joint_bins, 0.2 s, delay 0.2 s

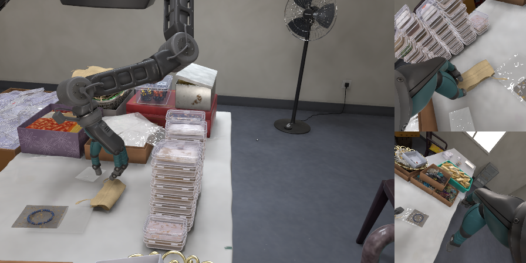R joints 49 19 -38 101 22 -98 39, 606 -106 366, 0 0 -100, 100 0 0, 96, tips 15 -12 123, 21 106 124, 4 106 125, -13 107 122. L joints 36 11 -53 69 14 -101 126, 537 130 52, -1 -20 -98, -7 -98 20, 22, tips 17 -37 125, 21 -74 125, 4 -73 125, -12 -74 122. Torso joints 441. Camera 1330 423 565, -90 -5 -43, -8 100 4

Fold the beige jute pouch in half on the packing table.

128 128 128 128 128 128 128 255 128 128 128 128 128 128 128 128 128 128 128 128 127 127 128 123 127 133 128 58 128 128 128 128 128 128 128 128 128 128 128 128 128
